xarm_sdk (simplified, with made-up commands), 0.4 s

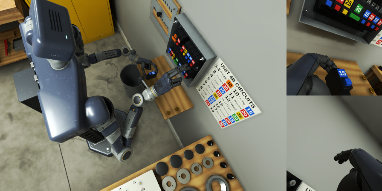R 488 -195 1350, 99 -13 -2, 2 2 100, 96, tips 15 -13 123, 23 106 124, 6 107 125, -10 40 66, -22 39 60. L 481 50 988, -4 -89 -45, -100 3 3, 69, tips 16 -6 125, 24 -89 125, 6 -90 125, -10 -43 56, -22 -42 51. Base. Camera 141 -443 1989, 20 34 -92, 90 -44 3
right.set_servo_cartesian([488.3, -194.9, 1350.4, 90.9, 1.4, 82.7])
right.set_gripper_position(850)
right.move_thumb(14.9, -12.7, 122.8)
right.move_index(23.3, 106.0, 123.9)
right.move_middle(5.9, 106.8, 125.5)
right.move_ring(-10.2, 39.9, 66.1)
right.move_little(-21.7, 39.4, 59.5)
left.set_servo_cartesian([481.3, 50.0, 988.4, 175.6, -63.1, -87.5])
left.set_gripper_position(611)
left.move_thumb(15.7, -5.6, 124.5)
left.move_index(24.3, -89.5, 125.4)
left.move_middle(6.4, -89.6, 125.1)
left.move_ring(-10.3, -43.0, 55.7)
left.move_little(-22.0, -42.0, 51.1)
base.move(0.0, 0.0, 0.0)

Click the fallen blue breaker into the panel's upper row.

right.set_servo_cartesian([488.3, -195.1, 1350.3, 90.9, 1.4, 82.7])
right.move_thumb(14.6, -13.1, 122.4)
right.move_index(23.3, 106.1, 123.9)
right.move_middle(5.9, 106.6, 125.5)
right.move_ring(-10.2, 39.8, 66.1)
right.move_little(-21.5, 39.4, 59.6)
left.set_servo_cartesian([482.9, 53.6, 986.3, 179.2, -63.5, -90.3])
left.set_gripper_position(483)
left.move_thumb(18.2, -38.8, 119.6)
left.move_index(23.6, -72.9, 124.7)
left.move_middle(6.3, -72.4, 123.0)
left.move_ring(-10.5, -42.3, 55.9)
left.move_little(-21.4, -41.2, 50.7)
base.move(-0.1, 0.0, 0.0)
